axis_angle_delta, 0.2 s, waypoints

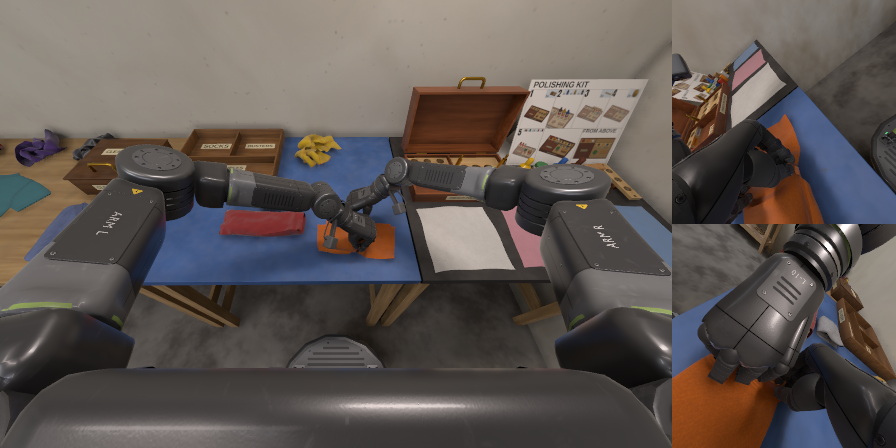R 499 -70 30, 0 -1 -100, 0 100 -1, 0, tips 16 41 125, 21 55 126, 4 50 125, -13 47 121, -27 49 109. L 403 -72 30, 0 1 -100, 0 100 1, 0, tips 14 -40 125, 23 -52 126, 5 -52 126, -13 -47 122, -28 -49 109. Base. Head 0 54. Camera 69 -1 624, 57 0 -82, 0 -100 0

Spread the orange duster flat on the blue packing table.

right position: 0.0 0.1 1.3; rotation: 0.67 0.74 -0.02 0.5; thumb: 0.2 2.0 -0.8; index: -0.1 -1.0 -0.4; middle: 0.1 -0.5 -0.2; ring: 0.0 0.0 0.0; little: 0.0 0.1 0.0
left position: -0.1 0.0 1.3; rotation: -0.99 0.17 0.03 0.4; thumb: 0.4 -2.4 -1.0; index: -0.3 1.2 -0.5; middle: 0.0 0.7 -0.3; ring: 0.0 0.0 0.0; little: 0.0 -0.1 0.0
base: 0.0 0.0 0.0
